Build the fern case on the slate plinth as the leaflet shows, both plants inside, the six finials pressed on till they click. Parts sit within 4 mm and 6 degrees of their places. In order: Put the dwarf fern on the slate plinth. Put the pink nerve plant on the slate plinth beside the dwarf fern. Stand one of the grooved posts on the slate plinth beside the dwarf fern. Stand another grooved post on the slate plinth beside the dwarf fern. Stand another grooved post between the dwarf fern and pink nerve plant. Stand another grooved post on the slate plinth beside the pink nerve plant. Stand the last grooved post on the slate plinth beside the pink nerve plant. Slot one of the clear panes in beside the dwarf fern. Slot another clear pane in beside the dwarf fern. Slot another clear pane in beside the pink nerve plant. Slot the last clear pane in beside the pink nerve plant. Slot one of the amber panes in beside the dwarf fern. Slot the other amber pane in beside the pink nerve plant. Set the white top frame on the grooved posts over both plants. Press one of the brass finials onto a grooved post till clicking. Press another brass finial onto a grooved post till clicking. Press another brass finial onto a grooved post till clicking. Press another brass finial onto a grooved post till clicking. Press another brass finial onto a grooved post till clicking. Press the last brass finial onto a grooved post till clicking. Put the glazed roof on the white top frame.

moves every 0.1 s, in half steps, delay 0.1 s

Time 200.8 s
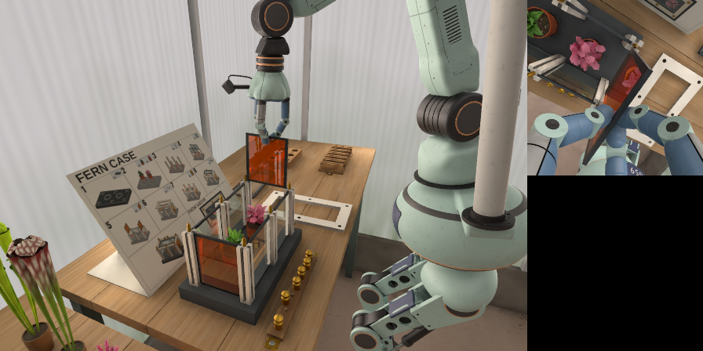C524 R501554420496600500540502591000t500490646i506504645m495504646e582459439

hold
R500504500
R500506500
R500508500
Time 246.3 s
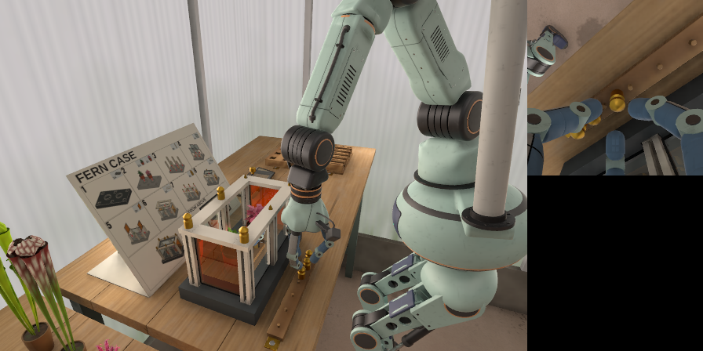C524 R519609380501600500400501505028t500478646i519511646m481511646e558477414

hold
R500514498
R500530498
R498538500
R498536500
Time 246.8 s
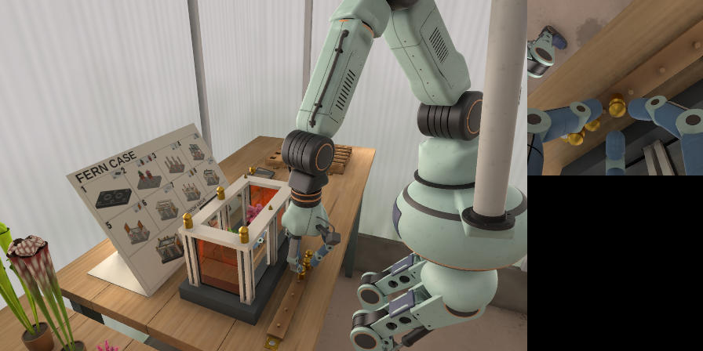C524 R519612380501600500400501505028t500478646i519511646m481511646e557478413

R500520500
hold
hold
Rt500504500i496498500m503498500
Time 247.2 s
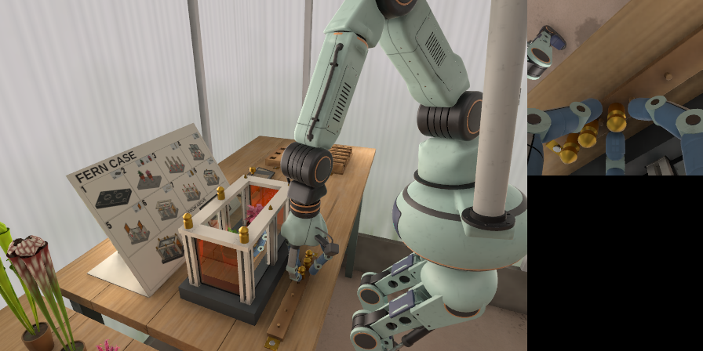C524 R519617380501600500400501505028t500478646i519511646m481511646e554481412

hold
Rt500504500i496498500m504498500
Rt500504500i496498500m504498500
Rt500504500i496498500m504498500
